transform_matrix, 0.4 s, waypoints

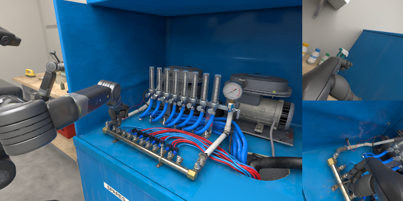R 375 -385 937, 0 0 -100, 86 52 0, 1, tips 15 38 124, 25 57 126, 6 51 124, -11 43 56, -22 42 51. L 547 84 1141, 9 -98 -15, -96 -5 -27, 96, tips 15 12 123, 21 -106 124, 4 -106 125, -13 -107 122, -28 -104 102. Camera -95 -946 1315, 74 57 -34, 61 -79 0
right matrix: -0.516 0.856 0.002 0.375 0.856 0.516 0.000 -0.385 -0.001 0.001 -1.000 0.937; gripper: 0.001; thumb: 0.015 0.038 0.124; index: 0.025 0.057 0.126; middle: 0.006 0.051 0.124; ring: -0.011 0.043 0.056; little: -0.022 0.042 0.051
left matrix: -0.261 -0.961 0.094 0.547 -0.168 -0.051 -0.985 0.084 0.951 -0.273 -0.148 1.141; gripper: 0.096; thumb: 0.015 0.012 0.123; index: 0.021 -0.106 0.124; middle: 0.004 -0.106 0.125; ring: -0.013 -0.107 0.122; little: -0.028 -0.104 0.102

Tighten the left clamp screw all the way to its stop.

right matrix: -0.834 0.552 -0.005 0.376 0.552 0.834 0.001 -0.383 0.005 -0.002 -1.000 0.937; gripper: 0.000; thumb: 0.016 0.054 0.119; index: 0.021 0.045 0.121; little: -0.021 0.041 0.051
left matrix: -0.262 -0.961 0.094 0.547 -0.166 -0.051 -0.985 0.084 0.951 -0.273 -0.146 1.141
